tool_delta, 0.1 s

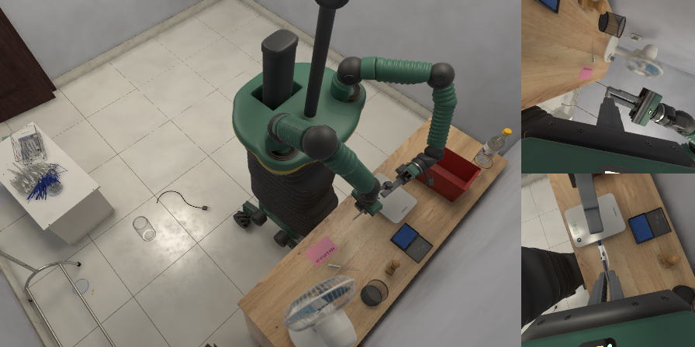R 399 1250 600, 21 97 15, 59 0 -81, 8. L 480 1231 659, -78 26 -56, -10 -95 -30, 0. Base. Camera 1918, -1 85 52, 100 1 0

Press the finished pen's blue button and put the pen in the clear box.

R500500500500500500492 L500499501
